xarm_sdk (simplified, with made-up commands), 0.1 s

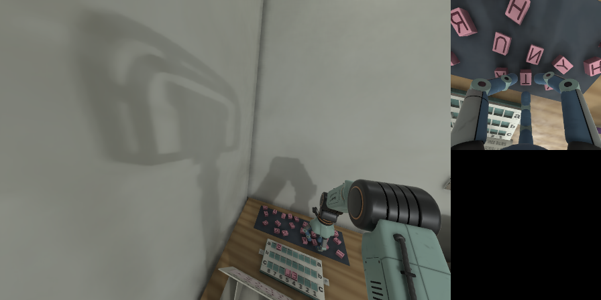R 489 -263 28, 0 0 -100, -66 -75 0, 33, tips 0 -25 146, 21 12 146, -21 12 146. Base. Camera 65 203 742, 90 -7 -44, -7 -100 0
arm.set_servo_cartesian([489.3, -263.0, 28.4, -179.9, -0.1, -41.5])
arm.set_gripper_position(199)
arm.move_thumb(0.0, -24.8, 146.2)
arm.move_index(21.4, 12.4, 145.9)
arm.move_middle(-21.2, 12.2, 146.1)
base.move(0.0, 0.0, 0.0)

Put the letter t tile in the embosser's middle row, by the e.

arm.set_servo_cartesian([488.9, -262.3, 22.8, -179.9, -0.1, -41.5])
arm.set_gripper_position(185)
arm.move_thumb(0.0, -23.8, 147.2)
arm.move_index(20.4, 12.4, 146.9)
arm.move_middle(-20.2, 12.2, 147.1)
